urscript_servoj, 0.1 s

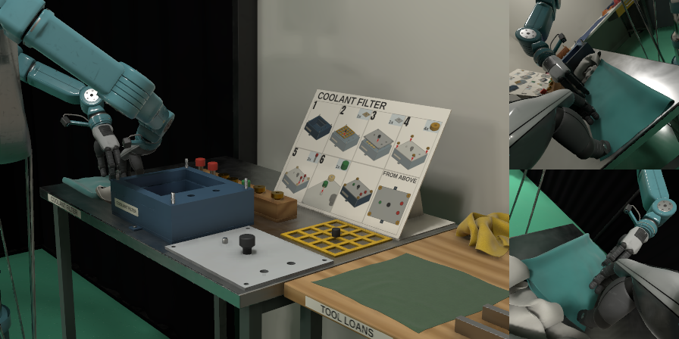R joints 52 23 -81 72 88 -45 -56, 426 -36 16, 0 2 -100, 1 100 2, 43, tips 15 17 124, 21 75 126, 4 75 125. L joints 56 33 -87 73 103 -43 -69, 432 116 16, 0 -2 -100, 0 100 -2, 43, tips 15 -17 125, 21 -75 125, 4 -75 126. Torso joints 417. Base. Camera -447 -1663 511, 60 76 -24, 79 -62 0
servoj([0.9119, 0.3994, -1.4157, 1.2536, 1.5419, -0.7807, -0.9726]) # right
rq_move(140) # right
set_thumb([0.015, 0.017, 0.124]) # right
set_index([0.021, 0.075, 0.126]) # right
set_middle([0.004, 0.075, 0.125]) # right
servoj([0.9730, 0.5812, -1.5100, 1.2801, 1.7983, -0.7558, -1.2088]) # left
rq_move(141) # left
set_thumb([0.015, -0.017, 0.125]) # left
set_index([0.021, -0.075, 0.125]) # left
set_middle([0.004, -0.075, 0.126]) # left
set_torso([0.417])
set_base([0.000, 0.000, 0.0000])

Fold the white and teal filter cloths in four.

servoj([0.9033, 0.3956, -1.4119, 1.2366, 1.5533, -0.7785, -0.9961]) # right
rq_move(145) # right
set_thumb([0.015, 0.018, 0.124]) # right
set_index([0.021, 0.074, 0.126]) # right
set_middle([0.004, 0.074, 0.125]) # right
servoj([0.9658, 0.5755, -1.5066, 1.2658, 1.8050, -0.7567, -1.2235]) # left
rq_move(147) # left
set_thumb([0.016, -0.020, 0.125]) # left
set_index([0.021, -0.074, 0.125]) # left
set_middle([0.004, -0.074, 0.126]) # left
set_base([0.000, 0.000, 0.0001])
